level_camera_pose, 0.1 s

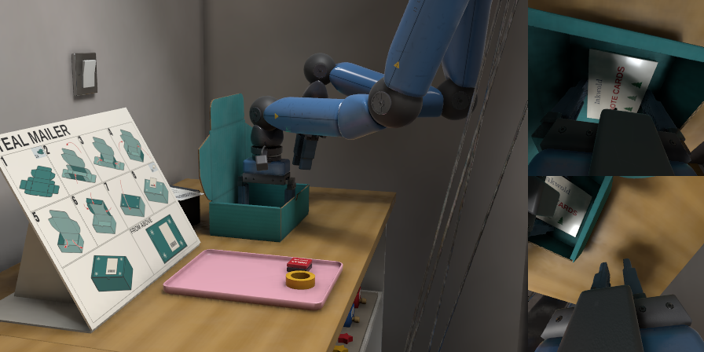R 92 294 1588, -17 98 5, -39 -12 91, 26. L 7 385 1451, 0 100 0, 95 0 -30, 94. Camera 401, 0 20 98, 100 0 0
R523574647483598505461488591026 L502596613500600500595500470094

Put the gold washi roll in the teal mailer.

R523573647 L502593613
